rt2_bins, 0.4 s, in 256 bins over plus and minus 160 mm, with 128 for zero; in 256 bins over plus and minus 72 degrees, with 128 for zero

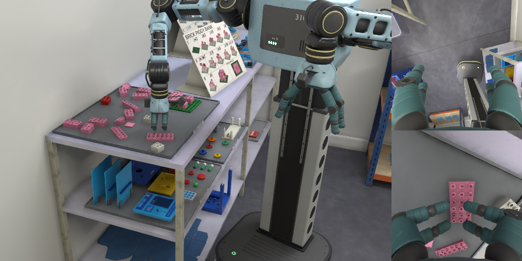R 320 -365 34, 0 0 -100, 80 60 0, 19, tips 19 -17 109, 19 17 109, -19 18 109, -19 -17 109. L 505 236 329, 0 0 -100, 0 -100 0, 112, tips 19 66 131, 19 -66 131, -19 -66 131, -19 66 131. Base. Camera 1358 523 728, -73 -51 -45, -58 81 2

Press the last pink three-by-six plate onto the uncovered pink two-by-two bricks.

0 128 129 111 128 128 127 212 128 128 128 128 128 128 128 128 128 128 128 128 128 128 128 128 128 128 0 128 128 128 128 128 128 128 128 128 128 128 128 128 128 128
